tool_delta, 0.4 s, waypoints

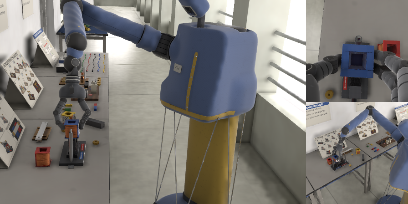R -315 624 1465, 5 91 -40, -99 0 -11, 52, tips 0 -37 176, 15 37 177, -15 37 178. Base. Camera 780, 1 33 95, 100 -4 0

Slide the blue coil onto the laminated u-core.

R482500540500500500485t500530490i500476494m500476494 B500500500
